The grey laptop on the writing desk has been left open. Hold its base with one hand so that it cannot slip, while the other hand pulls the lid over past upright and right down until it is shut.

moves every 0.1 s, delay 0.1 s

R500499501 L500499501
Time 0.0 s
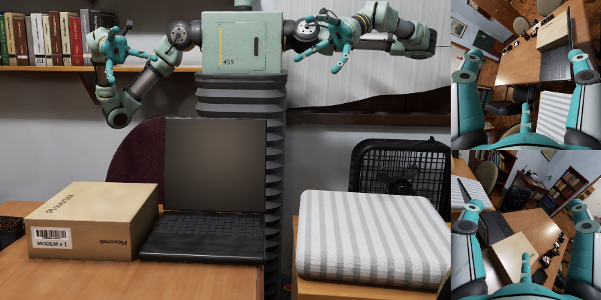C514 R431509570554518418417492444142t500418647i571541647m429541647e402562648 L559504544419539456466530589142t500582647i571459647m429459647e659499614

R497502494502501502500 L499506494504497501500
R493507482506503505500 L496518482510493503500
R495510467511506509500 L493532467518488505500
R501512454515508512500e466460472 L490543455524483507500
R514510448517508513500e465453458 L489549448527480508500
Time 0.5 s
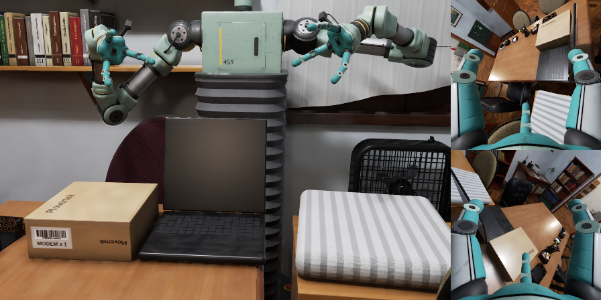C514 R430511566551524417416492446142t500418647i571541647m429541647e399559647 L558509539421541454460522589142t500582647i571459647m429459647e657506609

R527508449516508513500e472450445 L488552446528478508500
R539505455514508512500e482451436 L488553447527477509500
R547504462513507511500e494455429 L488553448527476509500
R554503470511507509500e506460425 L487554449526475510500
R558504476510506508500 L486555450525475510500
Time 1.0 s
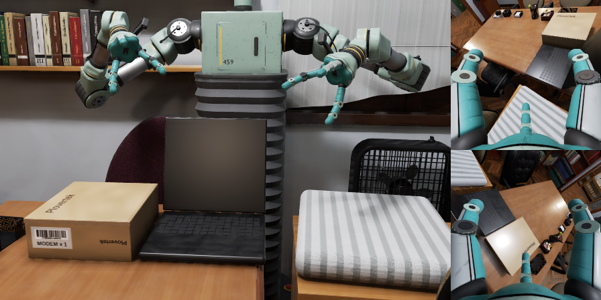C514 R442516544535552422412488453142t500418647i571541647m429541647e388540626 L553532515430551450433479571142t500582647i571459647m429459647e644523592

R562505482510505508500e518458427 L485555451524474510500
R563507487510504508500e521450431 L485556452524473510500
R562510494510504508500e520439438 L484554455523473510500
R558513501509504507500e522434446 L483553458521474510500
R555516508509505507500e527432450 L482552461520474510500
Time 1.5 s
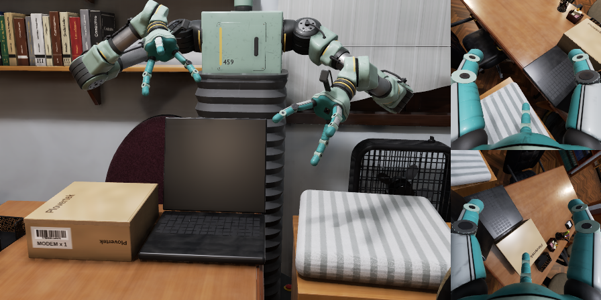C514 R466520537523566428411485458142t500418647i571541647m429541647e395521597 L547555495441560446420450532142t500582647i571459647m429459647e627537580

R553521515510505508500e537435451 L481553462519473511500
R550525521512505509500e546443453 L479555463519471511500
R544530529513506510500e554453456 L477558464518470512500e436525484
R536532534514506510500e554461463 L476558466518470511500e434522486
R525533539513506510500e549468471 L475557471516472511500e437518486
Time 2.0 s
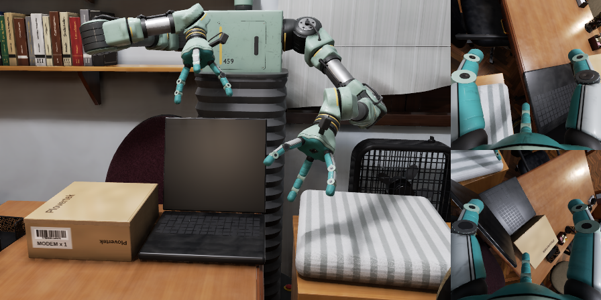C514 R487530544509577437410480462142t500418647i571541647m429541647e410495577 L539577478452567443425435486142t500582647i571459647m429459647e606547573

R515530538512505509500e541474480 L477551477514475510500e446507485
R506523534510504508500e530480487 L480541482510478508500e457499486
R501517527507503506500e520487492 L485530488507483506500e468495488
R499510517505502503500e509494497 L491517494
Re503498500
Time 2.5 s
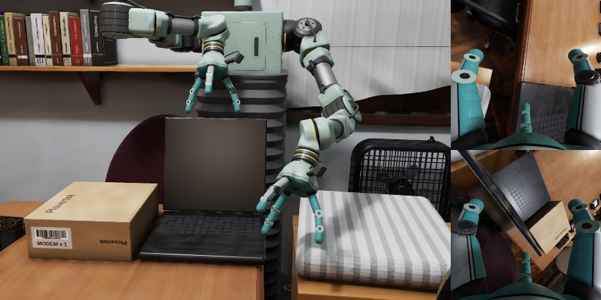C514 R491541557496586449410475464142t500418647i571541647m429541647e427484568 L531596470462572442443432454142t500582647i571459647m429459647e586551568

hold
R500499502500500500500
hold
hold
hold
hold
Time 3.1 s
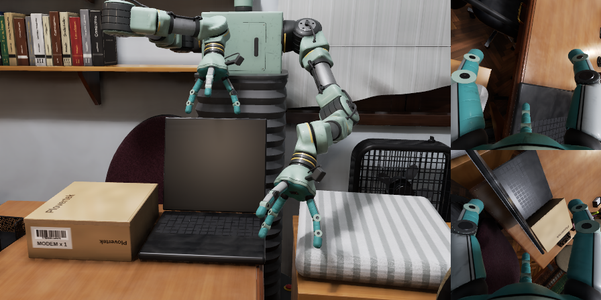C514 R491542558495587450410475465142t500418647i571541647m429541647e428483567 L530598469463572441445432452142t500582647i571459647m429459647e584551567

hold
R500498502 L500497502
hold
L500497503
R501499502
L500498502
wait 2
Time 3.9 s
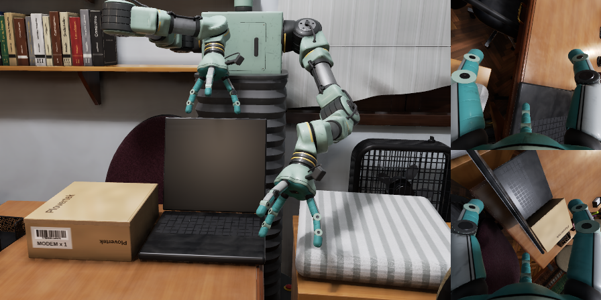C514 R491542559496586450410475465142t500418647i571541647m429541647e428483567 L530597469463572441445432452142t500582647i571459647m429459647e585551567

R499504500 L497503502
R497511498e495504501 L494511503e492497497
R496519494500501500500e495504502 L494517503e490497497
R496523491e495503502 L496518502e490498497
R497523488e494506501 L498514502500500500500
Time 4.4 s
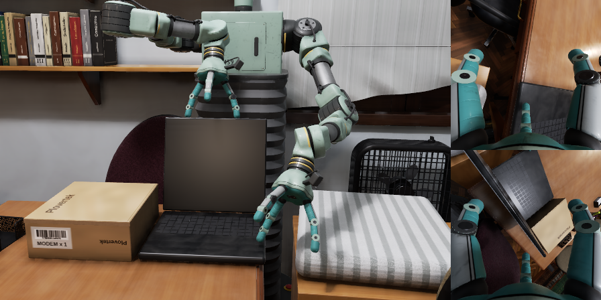C514 R491546557495586450410475465142t500418647i571541647m429541647e428483567 L529601470463572441445432452142t500582647i571459647m429459647e584551567

R498520486 L499510502
R498513485 L500507502
R498507484
R497500479 Lm500496499
R497495472499500500500 Lm501495499
